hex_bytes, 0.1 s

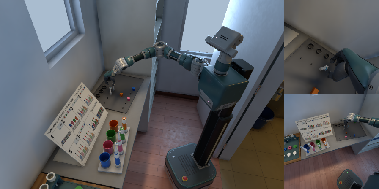R -225 889 1112, 1 100 0, -94 1 35, 17, tips 15 24 124, 15 69 126, 6 43 74, -9 40 66, -22 39 59. Base. Camera 1002, 2 66 75, 100 -2 0

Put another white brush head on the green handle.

8088068147F1808819D2C800800800800800800800800800800800800800800800800800800
